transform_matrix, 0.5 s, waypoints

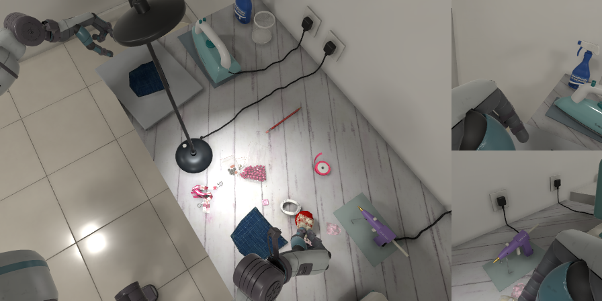R 713 -36 135, 49 38 -79, 62 -79 0, 0, tips 23 45 155, 25 64 155, 9 56 79. L 526 824 154, 45 -45 -77, -71 -70 -1, 25, tips 21 -27 153, 22 -89 155, 9 -55 93. Camera 469 33 986, 20 29 -94, 84 -54 2
right matrix: 0.621 0.615 0.486 0.713 0.485 -0.788 0.378 -0.036 0.616 0.001 -0.788 0.135; gripper: 0.000; thumb: 0.023 0.045 0.155; index: 0.025 0.064 0.155; middle: 0.009 0.056 0.079
left matrix: 0.535 -0.713 0.454 0.526 -0.553 -0.701 -0.450 0.824 0.639 -0.010 -0.769 0.154; gripper: 0.025; thumb: 0.021 -0.027 0.153; index: 0.022 -0.089 0.155; middle: 0.009 -0.055 0.093

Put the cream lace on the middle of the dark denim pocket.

right matrix: 0.542 0.722 0.431 0.632 0.568 -0.692 0.445 0.043 0.619 0.004 -0.785 0.124; thumb: 0.023 0.064 0.149; index: 0.028 0.048 0.149; middle: 0.009 0.056 0.078
left matrix: 0.535 -0.712 0.454 0.526 -0.553 -0.702 -0.450 0.824 0.639 -0.011 -0.769 0.154; thumb: 0.021 -0.028 0.153; index: 0.022 -0.090 0.155; middle: 0.009 -0.054 0.093
